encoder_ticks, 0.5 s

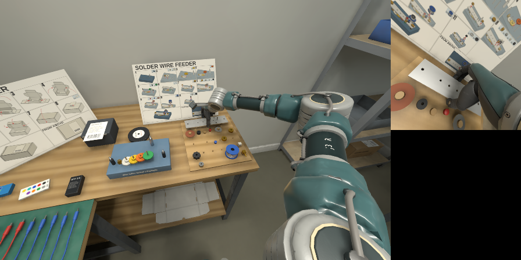R joints 87 66 -104 86 59 -48 55, 616 -409 29, 0 0 -100, 94 -33 0, 53, tips 15 11 124, 23 79 125, 6 79 125, -10 40 62, -21 40 56. Torso joints 608. Base. Head -31 44. Camera 124 -47 553, 61 -37 -70, -52 -86 0
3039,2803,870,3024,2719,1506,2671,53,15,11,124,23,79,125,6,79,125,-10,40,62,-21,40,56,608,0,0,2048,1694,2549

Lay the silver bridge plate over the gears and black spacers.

3074,2806,883,3099,2702,1431,2717,37,16,37,120,22,66,124,6,64,122,-10,40,58,-21,40,52,609,0,0,2048,1695,2549
